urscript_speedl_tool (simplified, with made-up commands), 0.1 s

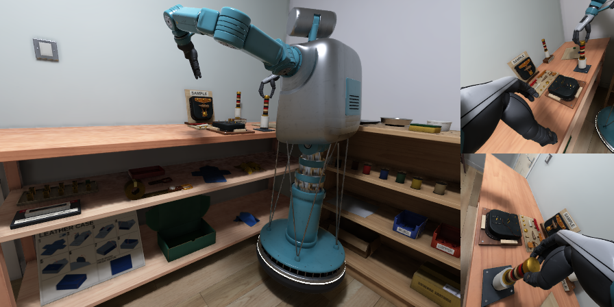R 224 -39 1354, 0 100 0, -99 0 17, 28, tips 16 21 124, 24 65 126, 6 64 125. L -145 -105 976, 34 94 5, 13 0 -99, 81, tips 15 1 124, 21 -95 126, 5 -95 125. Base. Camera 996, 1 24 97, 100 -5 0

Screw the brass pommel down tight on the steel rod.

right: speedl(in_tool([0.000, 0.000, 0.000, -0.01, 0.01, -0.23]), a=5)
right: rq_move(173)
right: set_thumb([-0.001, -0.011, 0.001])
right: set_index([0.001, 0.015, 0.001])
right: set_middle([0.002, 0.021, 0.002])
left: speedl(in_tool([0.000, 0.000, 0.000, 0.00, 0.00, 0.00]), a=5)
left: rq_move(41)
left: set_thumb([0.000, 0.000, 0.000])
left: set_index([0.000, 0.000, 0.000])
left: set_middle([0.000, 0.000, 0.000])
set_base([0.000, 0.000, 0.00])
